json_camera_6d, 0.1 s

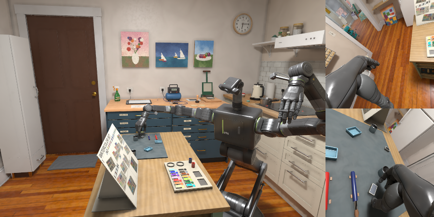R -173 211 1637, 0 97 24, -52 20 -83, 28, tips 14 17 124, 15 77 125, 7 43 74, -10 40 66, -21 39 60. L 532 38 851, 0 97 23, 67 -17 72, 96, tips 15 12 123, 21 -106 124, 4 -106 125, -13 -107 122, -28 -104 102. Base. Camera 632, 0 -97 -23
{"right": {"position": [-0.173, 0.211, 1.637], "rotation": [0.855, 0.120, -0.504, -0.518, 0.202, -0.831], "gripper": 0.028, "thumb": [0.014, 0.017, 0.124], "index": [0.015, 0.077, 0.125], "middle": [0.007, 0.043, 0.074], "ring": [-0.010, 0.040, 0.066], "little": [-0.021, 0.039, 0.060]}, "left": {"position": [0.532, 0.038, 0.851], "rotation": [-0.742, -0.161, 0.651, 0.671, -0.171, 0.722], "gripper": 0.096, "thumb": [0.015, 0.012, 0.123], "index": [0.021, -0.106, 0.124], "middle": [0.004, -0.106, 0.125], "ring": [-0.013, -0.107, 0.122], "little": [-0.028, -0.104, 0.102]}, "base": [0.000, 0.000, 0.000]}

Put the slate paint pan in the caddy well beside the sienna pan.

{"right": {"position": [-0.171, 0.224, 1.636], "rotation": [0.860, 0.123, -0.496, -0.511, 0.197, -0.837], "gripper": 0.015, "thumb": [0.014, 0.028, 0.124], "index": [0.015, 0.066, 0.125], "middle": [0.007, 0.044, 0.074], "ring": [-0.010, 0.040, 0.066], "little": [-0.021, 0.039, 0.060]}, "left": {"position": [0.532, 0.038, 0.851], "rotation": [-0.742, -0.161, 0.651, 0.670, -0.171, 0.722], "gripper": 0.096, "thumb": [0.015, 0.012, 0.123], "index": [0.021, -0.106, 0.124], "middle": [0.004, -0.106, 0.125], "ring": [-0.013, -0.107, 0.122], "little": [-0.028, -0.104, 0.102]}, "base": [0.000, 0.000, 0.000]}
